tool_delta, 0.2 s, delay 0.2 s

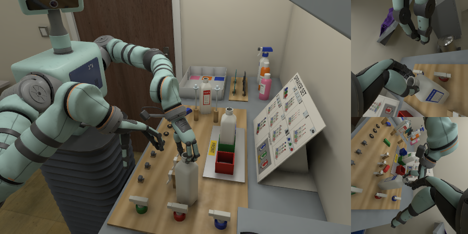R -100 377 440, 22 94 -26, 76 0 65, 81, tips 13 -10 103, 20 89 104, 6 90 105. L 6 449 513, 0 100 0, -62 0 78, 20, tips 13 -22 105, 20 -54 106, 5 -56 105. Base. Camera 647, -3 52 85, 100 5 0

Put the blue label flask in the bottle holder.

R500500500t500500500i500500500 L499500491500500500484t502479492i499511497m500508496
